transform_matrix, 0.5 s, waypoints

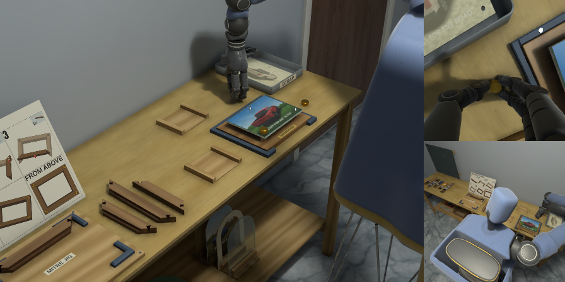R 805 -258 22, 1 0 -100, -85 52 0, 15, tips 0 -20 176, 15 17 178, -15 18 178. Base. Camera -494 1402 1253, 53 -63 -56, -76 -65 0
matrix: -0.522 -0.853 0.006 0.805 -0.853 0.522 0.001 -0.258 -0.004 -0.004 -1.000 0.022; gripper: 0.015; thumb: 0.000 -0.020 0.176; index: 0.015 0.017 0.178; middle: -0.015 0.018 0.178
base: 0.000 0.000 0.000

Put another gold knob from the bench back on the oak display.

matrix: -0.409 -0.912 0.005 0.804 -0.912 0.409 -0.006 -0.257 0.004 -0.007 -1.000 0.068; gripper: 0.000; thumb: 0.000 -0.007 0.171; index: 0.015 0.010 0.175; middle: -0.015 0.007 0.174
